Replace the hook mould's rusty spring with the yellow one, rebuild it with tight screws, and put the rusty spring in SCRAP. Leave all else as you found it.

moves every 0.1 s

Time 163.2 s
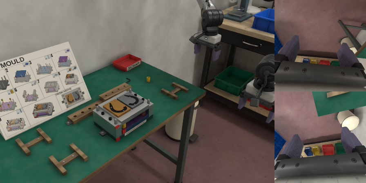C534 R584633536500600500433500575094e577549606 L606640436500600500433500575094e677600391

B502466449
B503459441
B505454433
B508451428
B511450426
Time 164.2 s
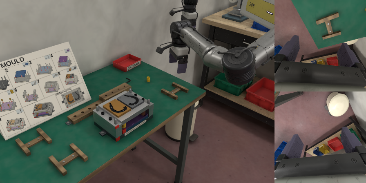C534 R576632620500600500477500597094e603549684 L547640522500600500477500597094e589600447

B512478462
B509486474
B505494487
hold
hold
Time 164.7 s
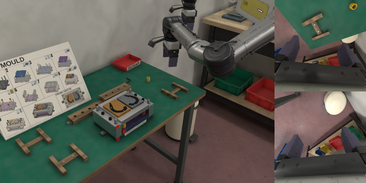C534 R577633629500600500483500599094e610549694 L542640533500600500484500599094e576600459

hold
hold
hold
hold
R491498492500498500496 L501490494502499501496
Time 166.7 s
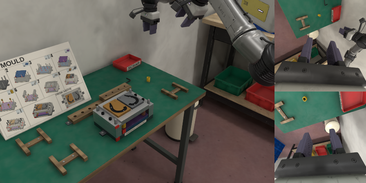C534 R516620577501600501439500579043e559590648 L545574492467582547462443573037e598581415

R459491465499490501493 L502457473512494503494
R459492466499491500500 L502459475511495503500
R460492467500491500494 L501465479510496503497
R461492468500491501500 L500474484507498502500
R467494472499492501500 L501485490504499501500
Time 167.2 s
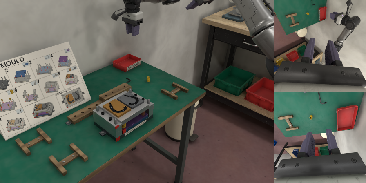C534 R494616559501600500426500567030e547583623 L546556481460572557460430559028e606575408

R476496480499495501500 L500493496
R485498488500497501500 L500499500
R493500495
R499500499500500500497
hold
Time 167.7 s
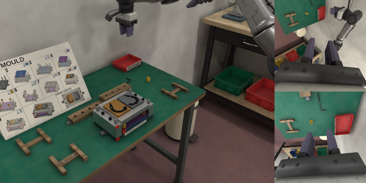C534 R489615554500600500423500564030e544580613 L546555481460571558460429558028e607575408

hold
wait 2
R500501500 L500501500
R500505500e500503502 L500504500e502502498
R500510500e500508502 L500509500e502507498
R500514500e500514501 L500514500e500515500
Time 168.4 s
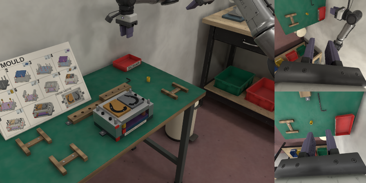C534 R489617554500600500423500564027e544582614 L546557481459571558460429558028e607576407

R500519500e500519501 L500519500e500520500
R500523500e501523501 L500524500e501523500
R500527501e501525501 L500527500e503525499
R500526500e501524500 L500525500e502524499
R500523500e500522500 L500522500e501522500
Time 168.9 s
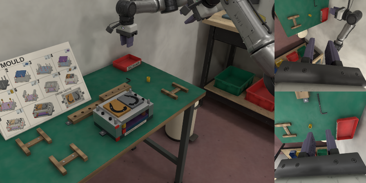C534 R489630554500600500423500564027e544594614 L546570481460571558460429558028e608588407

R500520500e500521501 L500520500e500521500
R500520500e500522501 L500521500e500521500
R500523500e500523500 L500523500e501523500
R500521500e500521500 L500521500e500522500
R500521500e500521500 L500520500e500521500
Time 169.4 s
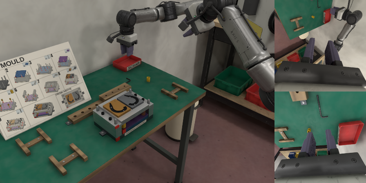C534 R489642554500600500423500564027e544606614 L546582481459571558460429558028e608600407

R499521500e500521500 L500521500e500521500
R500522500e500522500 L500522500e500522500
R500521500e500521501 L500521500e500522500
R500521500e500521501 L500521500e500522500
R500521500e500522500 L500522500e500522500
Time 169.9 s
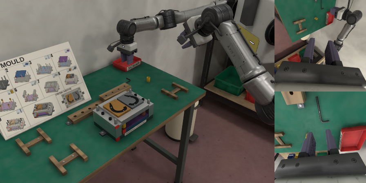C534 R489654554500600500423500564027e544617614 L546594481459571558460429558028e608612407

R500522500e501523500 L500522500e501522500
R500520500e500520500 L500519500e500520500
R500520499e500520501 L500520500e500520500
R500520500e500521501 L500520500e500521500
R500517500e500520501 L500517500e498520501
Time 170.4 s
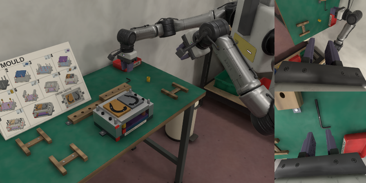C534 R489665554500600500423500564027e544629614 L546605481460571558460429558028e608624407

R500512500e499515501 L500512500e498515501
R500506500e500508501 L500507500e499508500
hold
R499501500
hold
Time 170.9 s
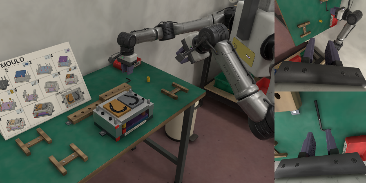C534 R489668554500600500423500564027e544633614 L546608481459571558460429558028e607628407

hold
hold
R495509494
R490518487
R488522483499499500500
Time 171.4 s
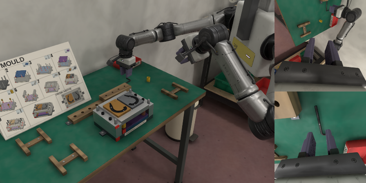C534 R487672552500600500423500564027e544634609 L546609481460571558460429558028e607628407

R488522485
R491519490500500501500
R495516495
R498514498
R500513500
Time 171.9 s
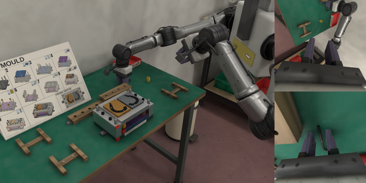C534 R483682547500600500423500564027e544636601 L546608481460571558460430558028e607628407

R500508500
R500503500
hold
R500500500500500500473
hold
hold
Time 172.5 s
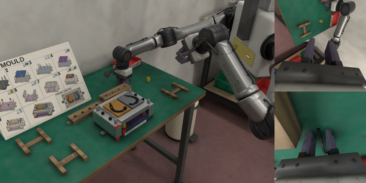C534 R483684547500600500423500564027e545637601 L546608481460571558460429558028e607628407

hold
hold
hold
hold
hold
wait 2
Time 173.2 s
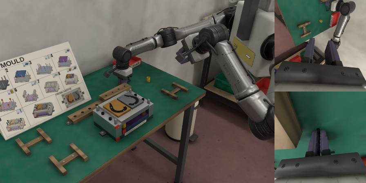C534 R483684547500600500423500564006e545637601 L546609481460571558460429558028e607628407

R500489500
R500476500
R499463501
R501455499500501499500
R508452493498508497500
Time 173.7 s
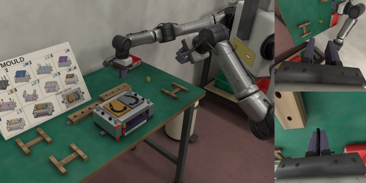C534 R483667546500600499424501565006e543631602 L546608481459571558460429558028e607628407

R515456486495516495500e496484500
R524463477493524492500 L500500500
R530470471491530489500e499497498
R533479467491534487500e500501498
R534483467492535485500e501506496
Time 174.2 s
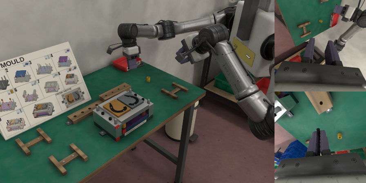C534 R498650532513597481470522593006e542627602 L546608481460571558460430558028e607628407

R535484466493534483500e501504496
R534484466493533481500e501504496
R534483466495533479500e502507492
R534484466496533477500
R534484466497532476500
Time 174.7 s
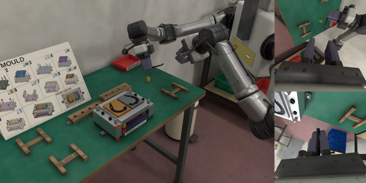C534 R517640514529586459539528587006e543631598 L546608481460571558460430558028e607628407

R534484467498530476500 L500501501
R532484469499527475500 L496508505501499500500
R529485472500524476500 L493515509
R523489478501518481500 L492516510
R515492486501512487500 L493513508
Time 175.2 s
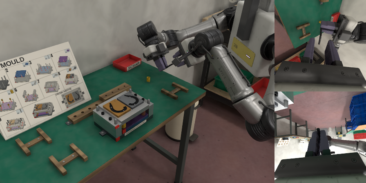C534 R532633499540572444579503561006e545638591 L543614484459570558459429557028e606631409

R508496493500506493500 L496508505
R502499498
L500500500
hold
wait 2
L496508507500500499495
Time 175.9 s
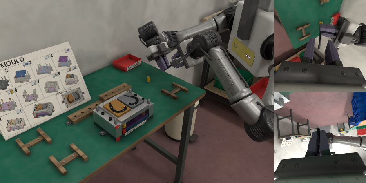C534 R533632498541571442581500558006e546638590 L542616485459570558459429557028e605632410

L491516515500499498490
L489519518
L490518517500499499500
L493516513
L494512509
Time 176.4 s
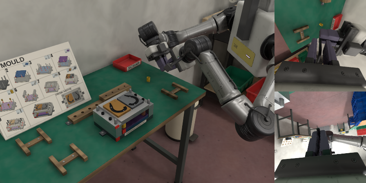C534 R533632498541571442581500558006e546638590 L537625493460572557457430557018e600637415

L497507505
hold
hold
L500499500500500500482
hold
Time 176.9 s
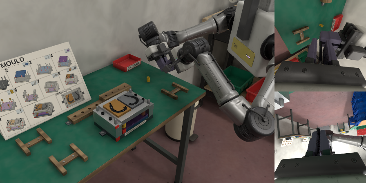C534 R533632498541571442581500558006e546638590 L537626494460572557457430557018e600638416

L499500500
hold
hold
hold
hold
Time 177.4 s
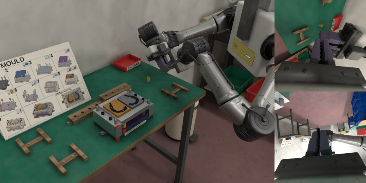C534 R533632498541571442581500558006e546639590 L536626494460571557457430557006e599638416

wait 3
B500500496
B500500485
B500500469
B500500453
B500500441
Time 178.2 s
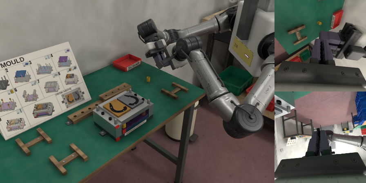C534 R530632509536571439586500551006e550639599 L532626504465571561462430560006e588638421

B500500434
B500500432
B500500435
B500500442
B500500452
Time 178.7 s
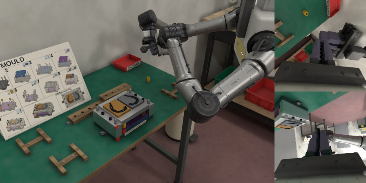C534 R524632540520571432596500528006e566639623 L526626536481571567478430568006e560638440

B500500466
B500500483
hold
hold
hold
